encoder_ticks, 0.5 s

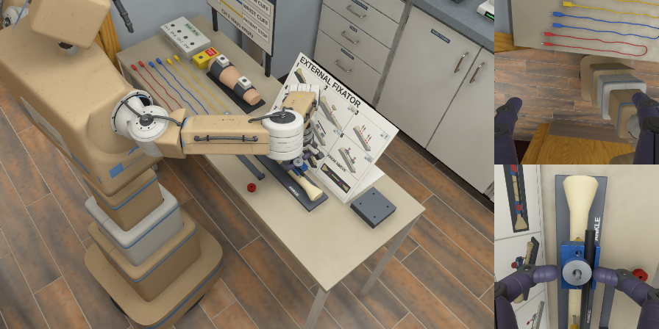R joints 103 57 -120 91 -68 5 -48, 393 -445 106, 3 0 -100, -99 15 -3, 36, tips 0 -27 130, 0 25 130. L joints 146 41 -118 126 -75 39 -100, 299 281 327, 0 0 -100, 0 -100 0, 126, tips 0 75 146, 0 -74 147. Torso joints 589. Base. Camera -283 -868 1215, 42 40 -82, 69 -73 0
3215,2695,680,3081,1270,2105,1506,36,0,-27,130,0,25,130,3709,2516,703,3487,1191,2488,911,126,0,75,146,0,-74,147,589,0,0,2048

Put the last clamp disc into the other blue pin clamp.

3256,2703,694,3098,1223,2121,1510,41,0,-29,130,0,28,130,3709,2516,703,3487,1192,2488,910,126,0,75,146,0,-74,147,589,0,0,2048
